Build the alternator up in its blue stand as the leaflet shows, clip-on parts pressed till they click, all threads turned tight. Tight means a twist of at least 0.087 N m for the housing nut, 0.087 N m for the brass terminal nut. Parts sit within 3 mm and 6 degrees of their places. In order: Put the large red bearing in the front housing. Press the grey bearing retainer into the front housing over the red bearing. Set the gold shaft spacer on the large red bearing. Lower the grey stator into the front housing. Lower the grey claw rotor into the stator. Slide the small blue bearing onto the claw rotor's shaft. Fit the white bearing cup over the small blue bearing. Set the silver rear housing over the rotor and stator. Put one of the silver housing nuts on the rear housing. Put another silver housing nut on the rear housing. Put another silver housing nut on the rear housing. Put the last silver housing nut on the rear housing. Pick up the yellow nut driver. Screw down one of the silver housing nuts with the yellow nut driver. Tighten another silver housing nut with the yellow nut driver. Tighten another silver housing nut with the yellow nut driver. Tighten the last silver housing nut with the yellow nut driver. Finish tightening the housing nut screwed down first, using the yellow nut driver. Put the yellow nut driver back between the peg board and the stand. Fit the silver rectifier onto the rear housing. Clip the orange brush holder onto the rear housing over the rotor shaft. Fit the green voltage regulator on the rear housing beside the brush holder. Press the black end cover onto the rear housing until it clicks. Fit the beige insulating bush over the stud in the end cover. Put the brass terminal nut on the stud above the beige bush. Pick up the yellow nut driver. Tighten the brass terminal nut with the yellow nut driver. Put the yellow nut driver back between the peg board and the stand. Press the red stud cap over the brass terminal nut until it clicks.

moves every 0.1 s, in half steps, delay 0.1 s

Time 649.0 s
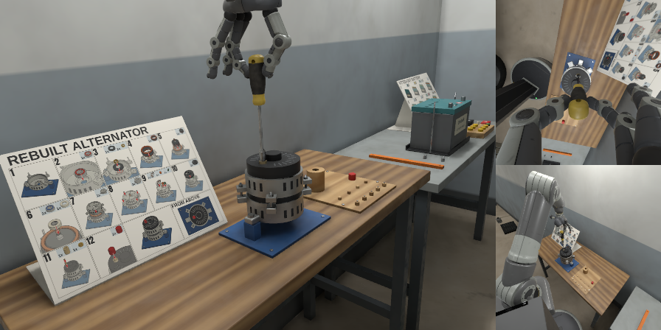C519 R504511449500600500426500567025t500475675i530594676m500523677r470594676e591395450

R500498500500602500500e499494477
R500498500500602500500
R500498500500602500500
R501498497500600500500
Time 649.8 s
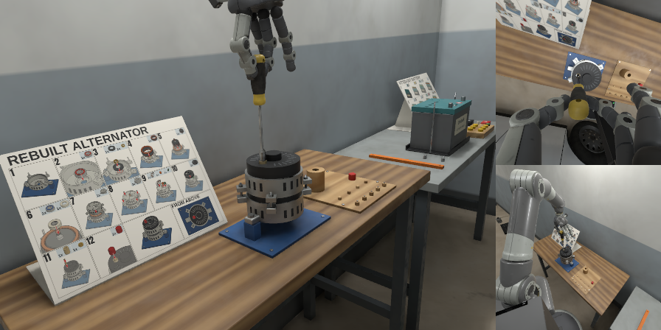C519 R504511449500600500569500572025t500475675i530594676m500523677r470594676e589393438

R499498498500602500500
R499498498502598499500
R500498500502586499500e498500480
R500500500501568502500
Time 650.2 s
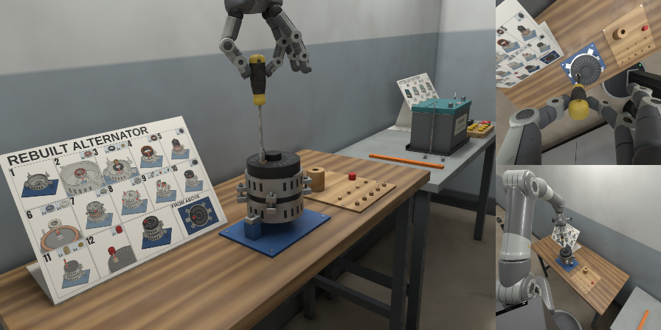C519 R504511449501600500599499512025t500475675i530594676m500523677r470594676e588394432

R501500502501538502500
hold
hold
hold
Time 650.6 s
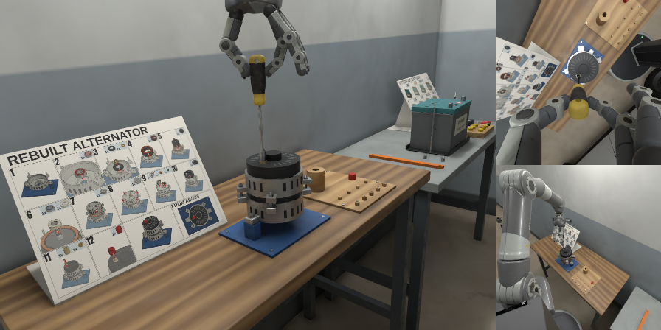C519 R504511449500600500598500479025t500475675i530594676m500523677r470594676e588394430

hold
R501498502
hold
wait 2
R500500500500528500500e498504482
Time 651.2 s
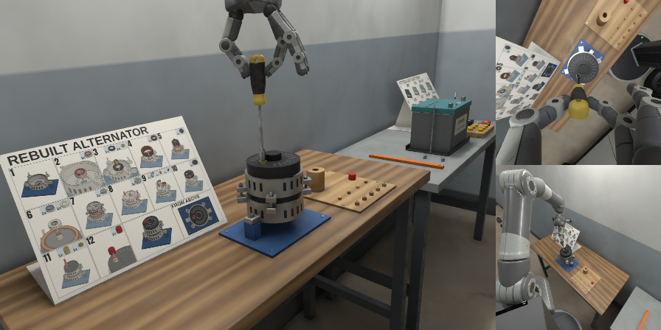C519 R504511449500600500598500479025t500475675i530594676m500523677r470594676e588394430

R500500500500550500500e493506460
R499498498500536500500
hold
hold
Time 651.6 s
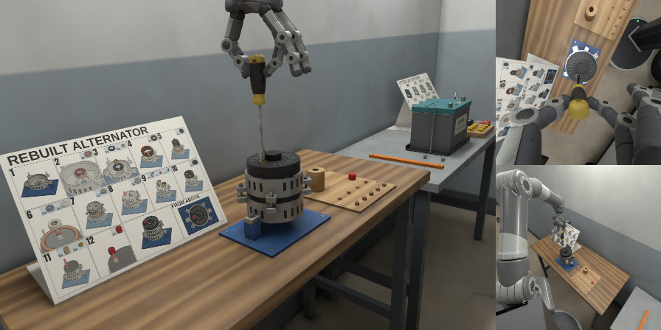C519 R504511449500600500590500456025t500475675i530594676m500523677r470594676e587395425

hold
hold
hold
hold
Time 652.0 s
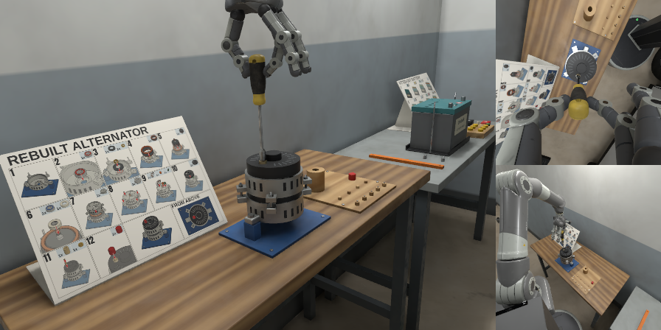C519 R504511449500600500590500456025t500475675i530594676m500523677r470594676e587395425

R500498500
hold
hold
Rt500516494m500474490e501502491
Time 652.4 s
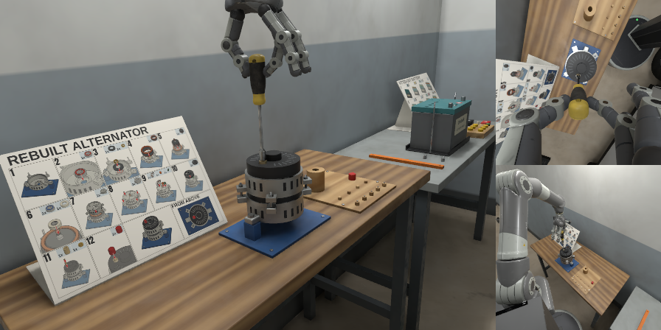C519 R504511449500600500590500456025t500475675i530594676m500523677r470594676e587394425

R500500500500498500500t500499500m500499500
R500500500500496500500t500498500m500501500e498502488
R500498500501490502500t500498500m500502500e501498489
R502498499500466500500t500497500m500503500
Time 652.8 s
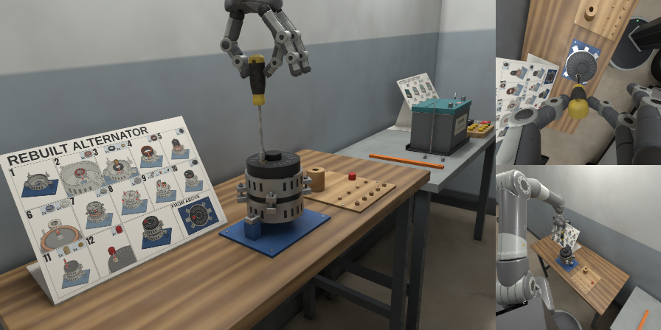C519 R504511449500600500591500458030t500473675i530594676m500525678r470594676e587395423

R502498499500440500500t500495500i500509496m500505500r500509496
R501500502500418500500t500494500i500519490m500506500r500519490
R500502500500402500500i500520489m500504500r500520489
R499500498500396500500i500517489r500516489
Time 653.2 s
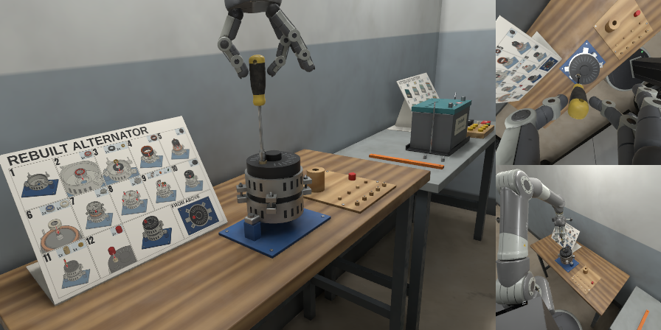C519 R504511449500600500598500520041t500467675i530610668m500531678r470611668e588394427

R500500500500394500500i500513490r500511491
R500500500498394501500i500509492r500505496
R500500500498396501500t500500501i500506495e506498538
R500498500500396500500i500503497
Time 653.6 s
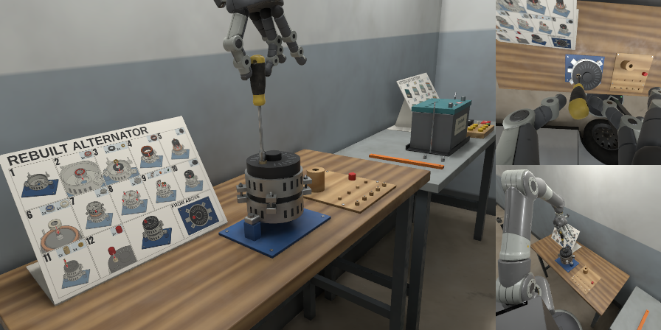C519 R504511449500600500560500580042t500466675i530622659m500532678r470617664e589393432

R500498500500394500500i500502498r500505496
R500500500500394500500r500505496
R500500500499396498500i500504496
R500500500499396498500i500505496e503504535
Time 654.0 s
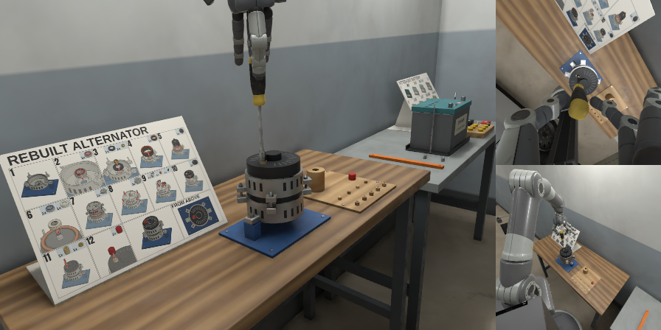C519 R504511449500600501482499598042t500466676i530621661m500532678r470623659e590393439

R500500500498396501500
R503500501498396501500
R502500499500396500500i500501499
R500500500500394500500
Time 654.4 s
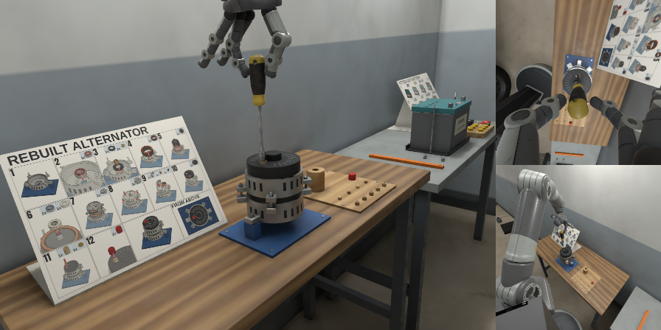C519 R504511449500600500416500554042t500466676i530625657m500532678r470624657e591394446

R500500500500394500500
R501500502500398500500
R501500502500400500500e502510531
R500500500500400500500
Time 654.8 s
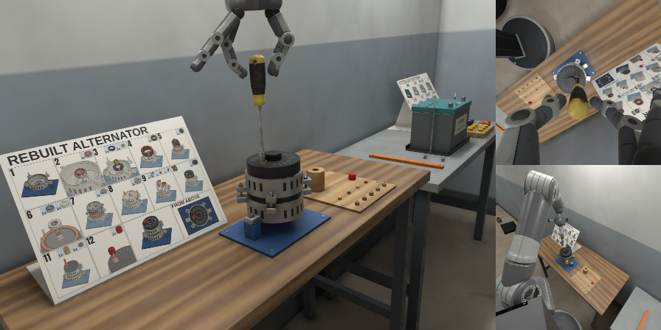C519 R504511449500600500403500475042t500466676i530625657m500532678r470624657e591395452

R500500500500400500500
R500500500500400500500
R500500500502400499500
R500500500502400499500e500514527
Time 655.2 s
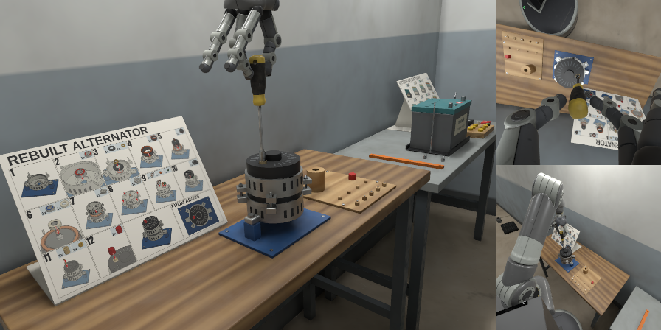C519 R504511449500600500450500414042t500466676i530625657m500532678r470624657e592397458

R499500498499400498500
R501500502500402500500
R500500500500402500500
R499500498500400500500
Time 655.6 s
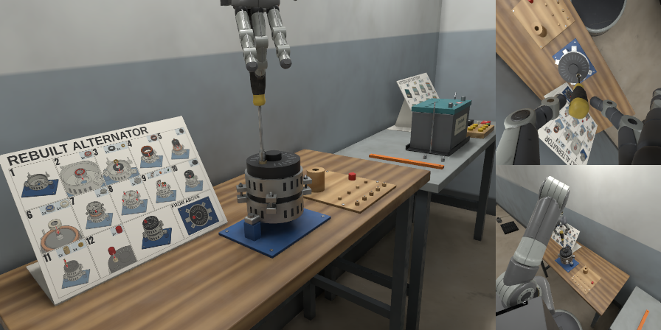C519 R504511449500600500535500406042t500466676i530625657m500532678r470624657e592400465

R500500500500400500500e500522540
R500502500500406500500e501538561
R501500502500420500500
R501500502500442500500e500516521
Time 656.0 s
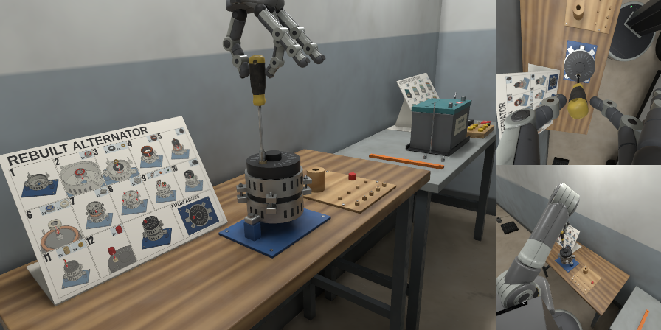C519 R504511449500600500584500446042t500466676i530625657m500532678r470624657e593405473

R499500496500474500500
hold
hold
hold
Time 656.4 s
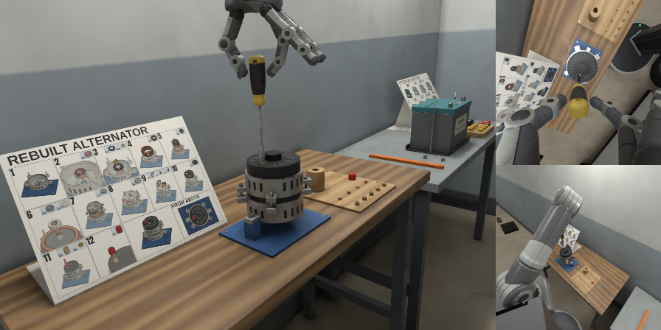C519 R504511449500600500593500463042t500466676i530625657m500532678r470624657e593407475

hold
R502500499t500504500m500498501
R502500499500502500500t500512500m500489501
R502500499500504500500
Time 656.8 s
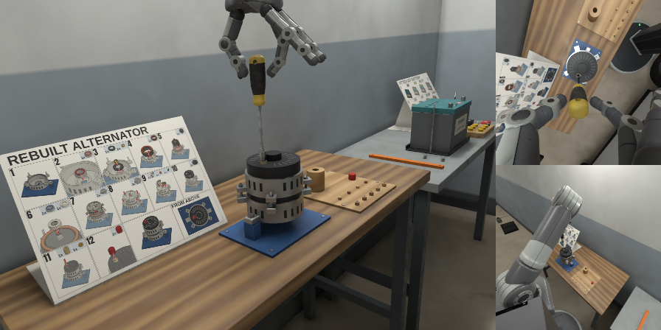C519 R504511449500600500593500462037t500469676i530625657m500529679r470624657e593407475

R502500499500510500500t500509497i500497502m500488496r500498502
R500500500500530500500t500519492i500494505m500471487r500495504
R500500500500554500500t500529486i500493506m500456476r500493506
R499498498500576500500t500530486i500492506m500456476r500493506
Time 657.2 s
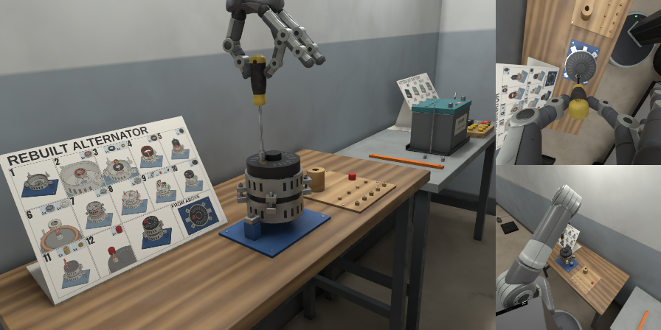C519 R504512449500600500581500441026t500475675i530620661m500524678r470620661e593406474

R500496500500592500500t500531486i500492506m500454474r500492506e499490485
R500496500500596500500t500531485i500492506m500453473r500492506
R500498500500596500500i500492505r500492506
R500498500500596500500i500492505r500492505
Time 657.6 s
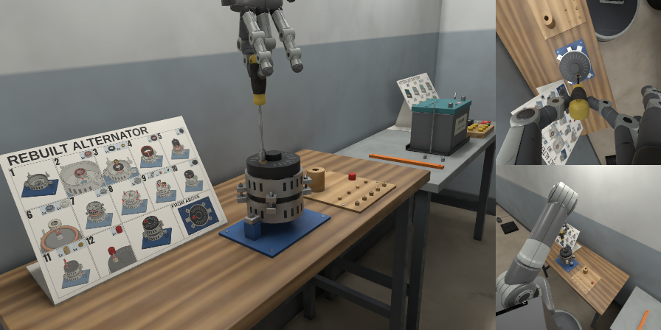C519 R504511449500600500530500405025t500476675i530612667m500524678r470612667e593404471

R502498499500596500500i500492505e501488483
R502498499500596500500i500492505r500497502
R501498502500592500500i500492505r500496502
R500498500502580499500
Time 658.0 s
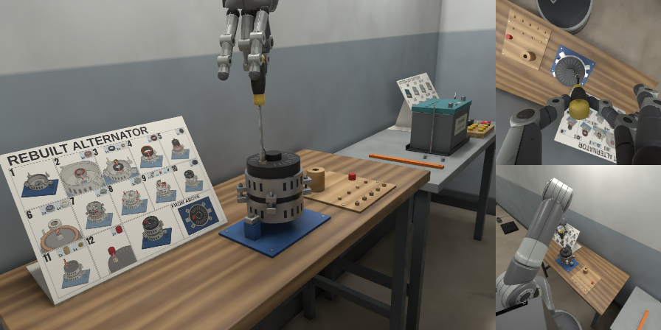C519 R504511449500600499456500410025t500476675i530603673m500524677r470606671e592401467

R500498500502564499500
R502498499500536500500i500498501r500497502
Ri500499500r500496502
hold
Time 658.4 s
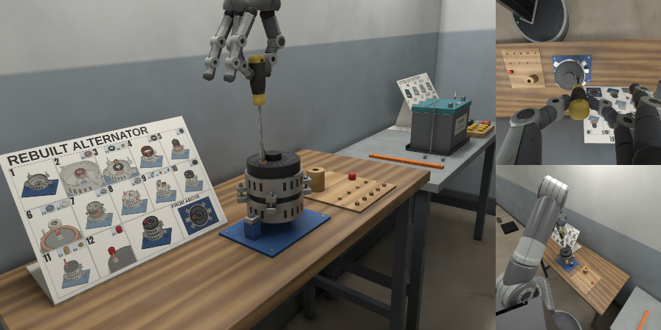C519 R504511449500600500425500434025t500476675i530598676m500524677r470601674e592399463

Ri500499500r500499500
R500498500500508500500i500498501r500499500e499502504
R500498500500544500500i500497501r500498501e498498494
R502498499502582499500
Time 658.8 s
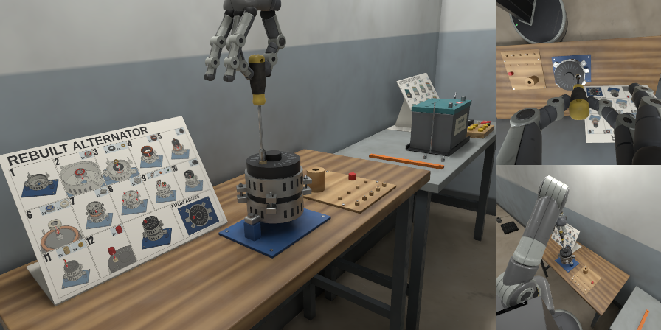C519 R504511449500600499421499439025t500476675i530596676m500524677r470598675e592399463

R501498497502598499500r500497501
R501498497500598500500
R501498502500564500500e499496490
R501498502500524500500
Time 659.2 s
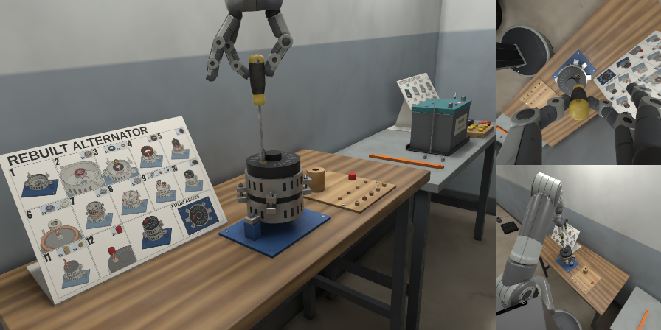C519 R504511448500600500400500504025t500476675i530594676m500524677r470595676e592397457

hold
hold
R502498499499544498500
R503498501499588498500
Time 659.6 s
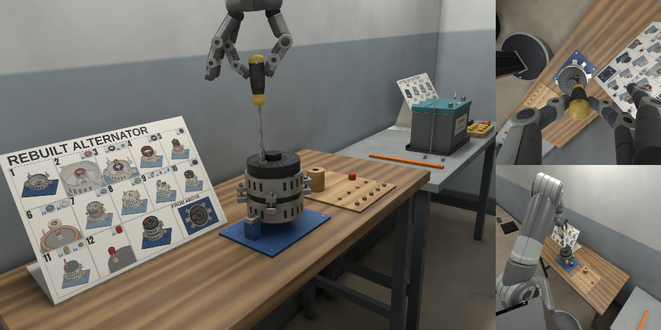C519 R504511448499600500401499514025t500476675i530594676m500524677r470595676e592397458

R499498498500604500500
R501498497500602500500
R502498499500566500500e498496488
R500498500500524500500
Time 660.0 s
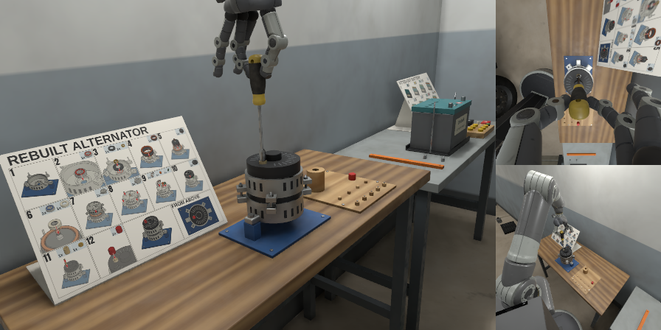C519 R504511448500600500435500576025t500476675i530594676m500524677r470595676e591395451

hold
hold
R500498500499486498500
R500498500499470498500
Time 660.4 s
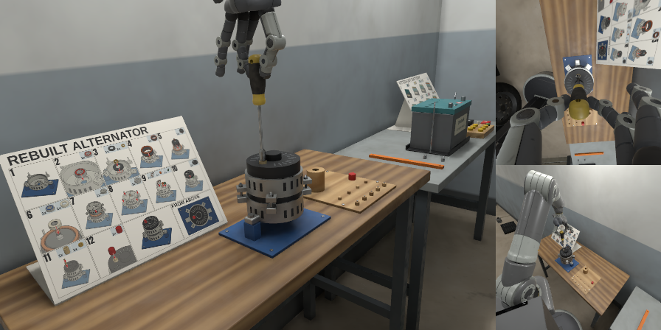C519 R504511448500600500436499577025t500476675i530594676m500524677r470595676e591395452

R500498500500480500500
R502498499
hold
hold
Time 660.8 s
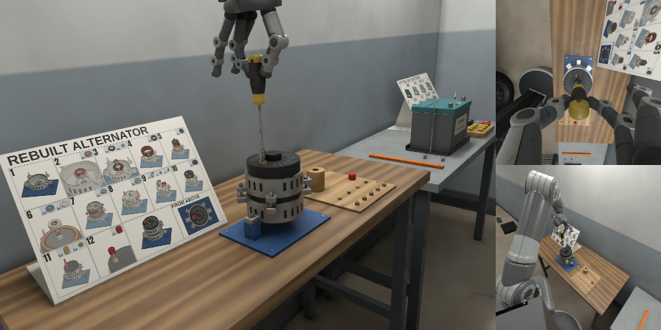C519 R504511449500600501427499569025t500476675i530594676m500524677r470595676e591395452

hold
hold
R502496499
R500490500
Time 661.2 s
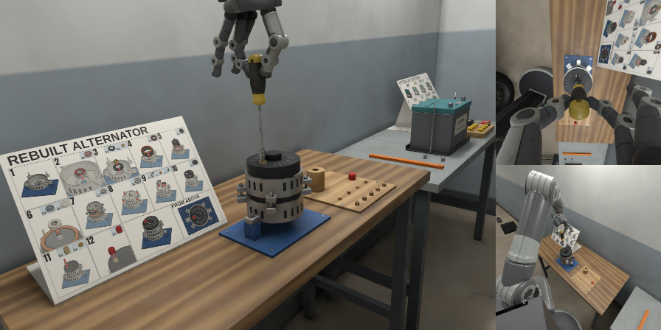C519 R504511449500600501427499569025t500476675i530594676m500524677r470595676e591395452

R500478500
R500468500
R502462506500504500500
R502462514500510500500
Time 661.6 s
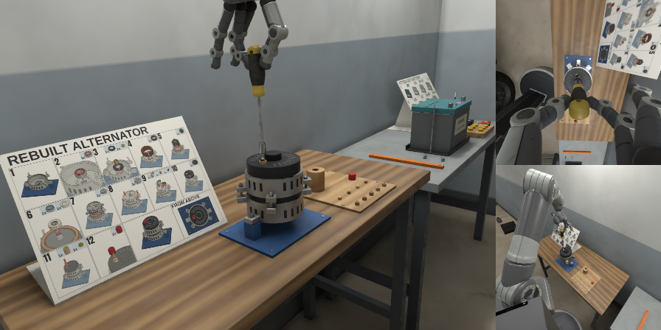C519 R504506449500600500428499569025t500476675i530594676m500524677r470595676e593394452

R504472530499520498500
R504488545499530498500
R503510560500542500500
R504524570500550500500
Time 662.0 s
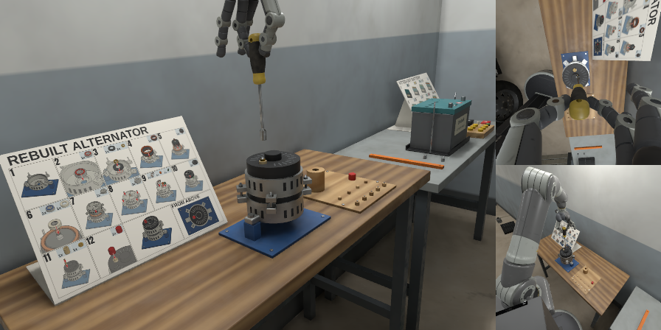C519 R505501457500600500442500582025t500476675i530594676m500524677r470595676e595392452

R506530576500554500500e494516527
R506532578501556502500
R506532578501554502500
R505532578500554500500
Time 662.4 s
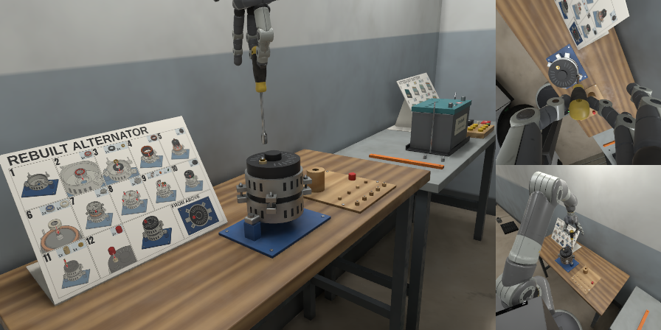C519 R506509474500600500481500598025t500476675i530594676m500524677r470595676e594395457

R506534576500554500500
R506532576501554502500
R506532578501554502500
R506530576502554499500
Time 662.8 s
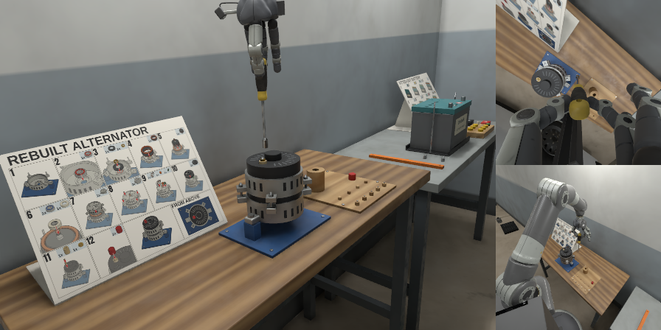C519 R507516491500600500524500597025t500476675i530594676m500524677r470595676e590400462

R505530568502548499500
R503526556501540502500e493524523
R505520542501530502500e496518520
R504512526503518501500e495512510
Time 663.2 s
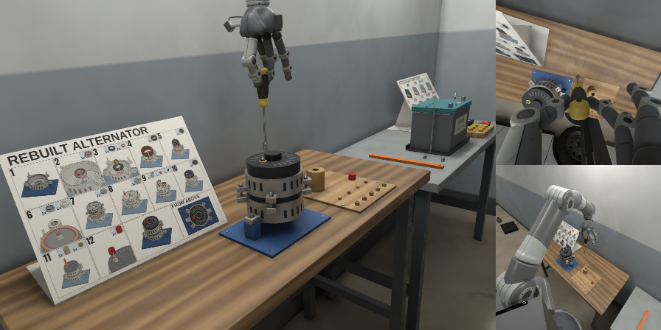C519 R508523505500600499556500583025t500476675i530594676m500524677r470595676e587407467

R502508512502508499500
R501506502
hold
hold
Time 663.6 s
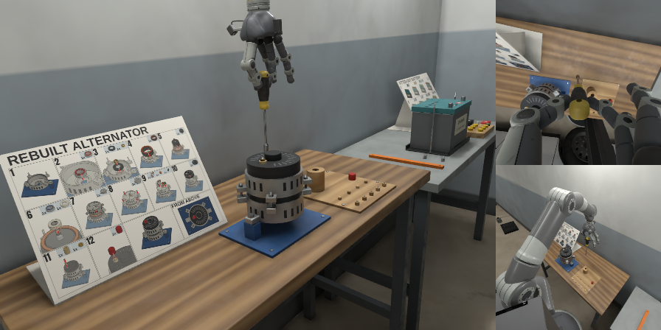C519 R508525508500600500561500580025t500476675i530594676m500524677r470595676e586409469

hold
hold
hold
R500506500e500506500
R500520500e500520500
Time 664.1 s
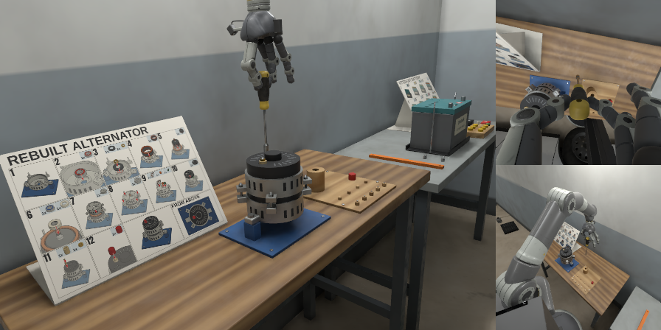C519 R508525508500600500560500580025t500476675i530594676m500524677r470595676e586409469

R500534500500502500500e500534500
R500544500e500542500
R500550500e498546501
R500548500e498544501
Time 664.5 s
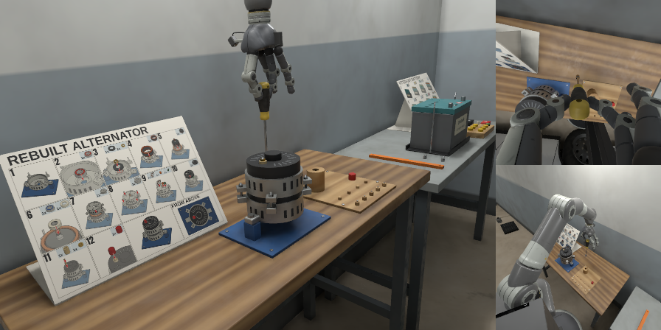C519 R508533508500600500561500579025t500476675i530594676m500524677r470595676e586416469

R500540500e500540500
R500536500e502538499
R502538499e502540499
R500540500e502540499
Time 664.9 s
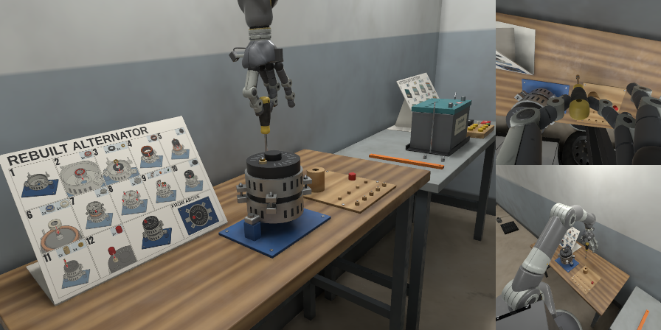C519 R508543508500600500561500579025t500476675i530594676m500524677r470595676e586426469

R500540500e500540500
R500538500e500538500
R502534499e502536499
R500524500e506532498
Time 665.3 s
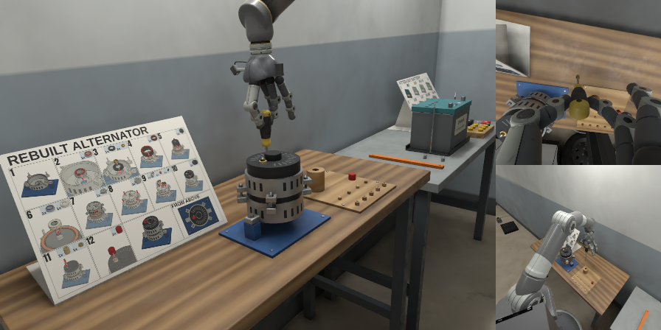C519 R508553508500600500561500579025t500476675i530594676m500524677r470595676e586437469

R500510500e504518499
Re502504499
hold
hold
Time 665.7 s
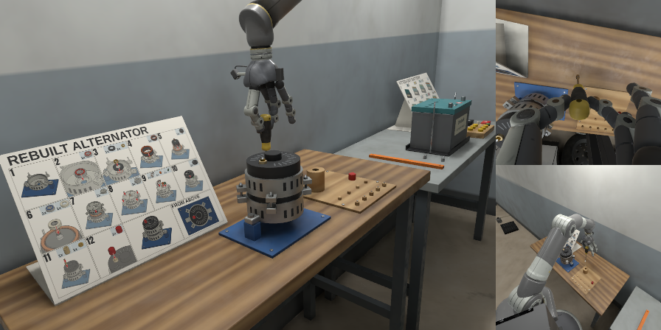C519 R508554508500600500561500579025t500476675i530594676m500524677r470595676e587439469

hold
R499512498
R501520497
R500514500
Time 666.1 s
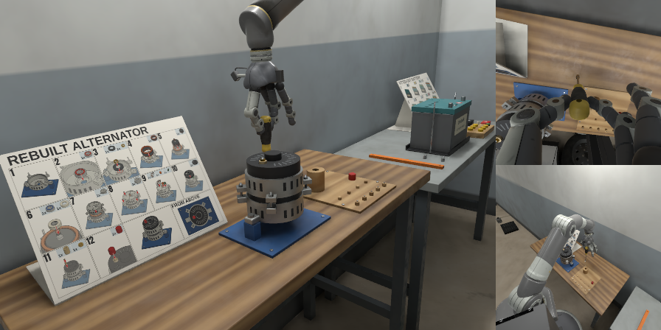C519 R508557508500600500561500579025t500476675i530594676m500524677r470595676e586440469

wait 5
Rt500525489i500499500m500459478r500498501
R500502500t500520492i500497501m500466484r500497501
R503502497501500502500t500515495m500474489r500496502
R508502491503500503500t500509498m500482494
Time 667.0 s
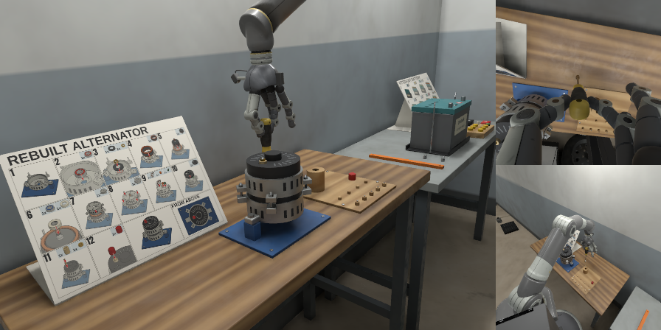C519 R508557508500600500561500579025t500476675i530592677m500524678r470593677e586440469

R518502484506500504500t500507498i500501500m500485495r500499500
R527504474509500508500t500506499m500488496r500501499
R535508465511500509500t500505499m500490497r500503499
R541512459514498510500i500501500m500491497
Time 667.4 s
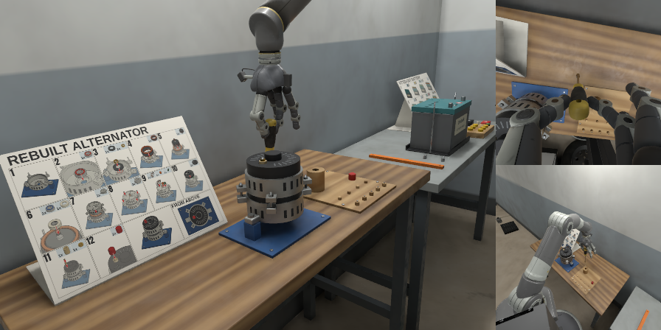C519 R514557503494600507561499579027t500474675i530593677m500525678r470592677e591431464

R543516457516498512500t500504499i500501499m500492497r500502499
R545520456516500512500i500502499m500492498r500502499
R543524457516500512500t500503499i500504498m500493498r500503498
R541526459516498512500i500505498r500505498
